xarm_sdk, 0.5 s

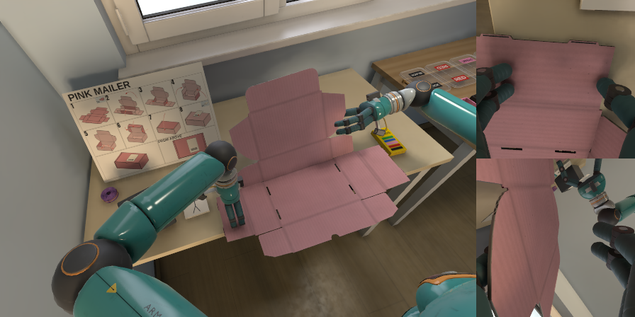R 595 -105 160, 9 97 -22, -84 19 51, 76, tips 0 -48 145, 12 45 147, -12 45 147. L 509 239 18, -1 -1 -100, 100 0 -1, 86, tips 0 52 146, 12 -51 146, -12 -52 146. Base. Camera 180 266 657, 61 -12 -78, -28 -96 -8
right.set_servo_cartesian([594.7, -104.9, 160.0, 113.1, 56.4, -165.6])
right.set_gripper_position(512)
right.move_thumb(0.0, -47.7, 145.3)
right.move_index(11.5, 45.4, 146.7)
right.move_middle(-11.5, 45.4, 146.7)
left.set_servo_cartesian([509.4, 238.5, 18.2, -179.2, 0.6, 90.2])
left.set_gripper_position(582)
left.move_thumb(0.0, 51.9, 145.6)
left.move_index(11.5, -51.4, 146.3)
left.move_middle(-11.5, -51.8, 146.5)
base.move(0.0, 0.0, 0.0)

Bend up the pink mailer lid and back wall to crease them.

right.set_servo_cartesian([481.0, -107.4, 150.6, 156.4, 68.0, -115.7])
right.set_gripper_position(497)
right.move_thumb(0.0, -46.0, 146.3)
right.move_index(11.5, 45.6, 147.0)
right.move_middle(-11.5, 45.6, 147.0)
left.set_servo_cartesian([507.8, 240.3, 4.4, -180.7, 0.4, 90.6])
left.set_gripper_position(557)
left.move_thumb(0.0, 51.8, 145.7)
left.move_index(11.5, -48.3, 148.8)
left.move_middle(-11.5, -46.9, 148.0)
base.move(0.0, 0.2, 0.0)
